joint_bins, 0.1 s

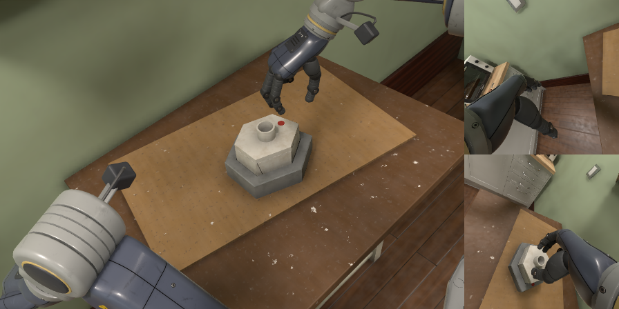R joints 105 66 -92 125 79 -67 -20, 349 -292 235, 1 -2 -100, 81 58 -1, 44, tips 15 17 124, 24 76 126, 6 77 126, -10 40 66, -21 39 60. L joints -3 33 0 106 -2 -102 3, 523 173 265, 0 0 -100, -100 0 0, 96, tips 15 12 123, 21 -106 124, 4 -106 125, -13 -107 122, -28 -104 102. Torso joints 676. Base. Camera 184 305 755, 33 -61 -72, -93 -33 -14

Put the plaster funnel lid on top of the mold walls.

done
